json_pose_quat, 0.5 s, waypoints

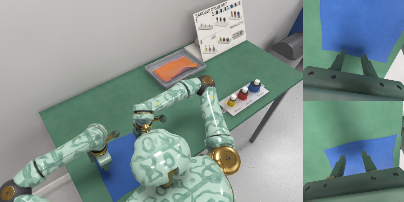R 433 -93 66, 0 0 -100, -100 4 0, 44. L 439 103 66, 0 0 -100, -100 3 0, 44. Base. Camera -17 180 958, 53 -37 -76, -57 -83 0
{"right": {"position": [0.433, -0.093, 0.066], "rotation": [0.000, 0.695, -0.719, 0.001], "gripper": 0.044}, "left": {"position": [0.439, 0.103, 0.066], "rotation": [0.002, 0.696, -0.718, 0.001], "gripper": 0.044}, "base": [0.000, 0.000, 0.000]}

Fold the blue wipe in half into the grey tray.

{"right": {"position": [0.414, -0.090, 0.017], "rotation": [0.000, 0.690, -0.723, 0.001]}, "left": {"position": [0.424, 0.107, 0.019], "rotation": [0.003, 0.690, -0.724, -0.004]}}
